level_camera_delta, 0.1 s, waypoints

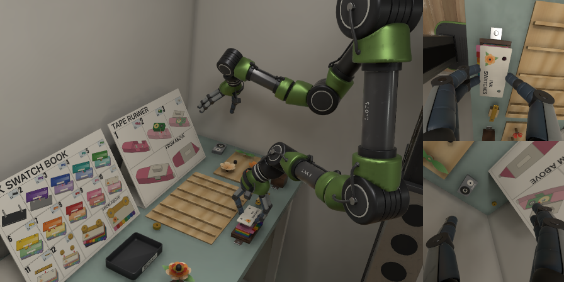R 83 643 1518, -37 90 23, -85 -22 -49, 126, tips 0 -75 146, 12 74 147, -12 74 147. L 193 789 1059, -1 100 0, -89 -1 46, 41, tips 0 29 145, 12 -29 146, -12 -29 146. Base. Camera 1675, 4 46 89, 100 -9 0

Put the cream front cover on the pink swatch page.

R500500500500501501500t500500500i500500500m500500500 L501503500501500500485t500490498i500508498m500508498 B501499500
